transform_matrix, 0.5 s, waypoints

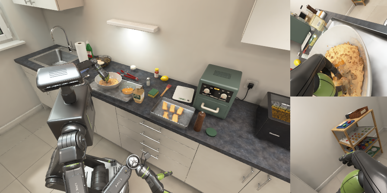R 486 -419 111, 90 -4 -43, -4 -100 0, 96, tips 15 -12 123, 21 106 124, 4 106 126, -13 107 121, -27 101 104. L 152 658 33, 17 14 -98, -66 75 -1, 6, tips 15 -30 125, 16 -58 125, 7 -44 68, -10 -40 61, -21 -40 55. Base. Camera 290 -697 911, 15 76 -63, 98 -18 1
right matrix: 0.427 -0.044 0.903 0.486 -0.019 -0.999 -0.040 -0.419 0.904 0.000 -0.428 0.111; gripper: 0.096; thumb: 0.015 -0.012 0.123; index: 0.021 0.106 0.124; middle: 0.004 0.106 0.126; ring: -0.013 0.107 0.121; little: -0.027 0.101 0.104
left matrix: -0.731 -0.661 0.173 0.152 -0.646 0.751 0.137 0.658 -0.220 -0.012 -0.975 0.033; gripper: 0.006; thumb: 0.015 -0.030 0.125; index: 0.016 -0.058 0.125; middle: 0.007 -0.044 0.068; ring: -0.010 -0.040 0.061; little: -0.021 -0.040 0.055
base: 0.000 0.000 0.000

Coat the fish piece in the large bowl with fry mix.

right matrix: 0.428 -0.044 0.903 0.486 -0.020 -0.999 -0.039 -0.419 0.904 -0.002 -0.429 0.111; thumb: 0.015 -0.013 0.123; middle: 0.004 0.106 0.125; ring: -0.013 0.106 0.122; little: -0.028 0.104 0.102
left matrix: -0.725 -0.639 0.258 0.133 -0.676 0.732 -0.085 0.623 -0.134 -0.236 -0.962 0.055; gripper: 0.000; thumb: 0.015 -0.034 0.124; index: 0.016 -0.056 0.125; middle: 0.007 -0.044 0.071; ring: -0.010 -0.041 0.063; little: -0.021 -0.040 0.057
